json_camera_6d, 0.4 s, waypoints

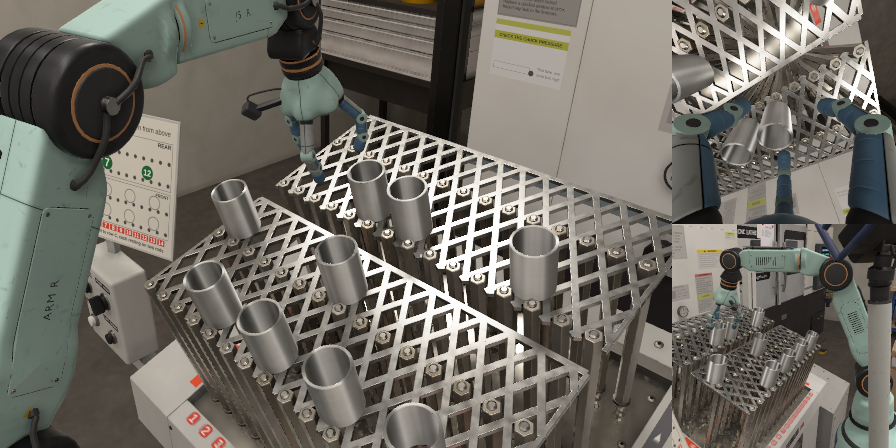R -14 -110 948, 21 72 66, 24 -69 68, 85, tips 0 -50 147, 44 25 147, -44 26 147. Base. Camera 1616, 1 -87 -49
{"arm": {"position": [-0.014, -0.110, 0.948], "rotation": [-0.947, -0.016, 0.321, 0.242, -0.691, 0.681], "gripper": 0.085, "thumb": [0.000, -0.050, 0.147], "index": [0.044, 0.025, 0.147], "middle": [-0.044, 0.026, 0.147]}, "base": [0.000, 0.000, 0.000]}

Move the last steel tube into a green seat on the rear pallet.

{"arm": {"position": [-0.168, -0.087, 0.977], "rotation": [-0.948, -0.023, 0.318, 0.246, -0.687, 0.684], "gripper": 0.085, "thumb": [0.000, -0.050, 0.147], "index": [0.044, 0.025, 0.146], "middle": [-0.044, 0.026, 0.147]}, "base": [0.000, 0.000, 0.000]}
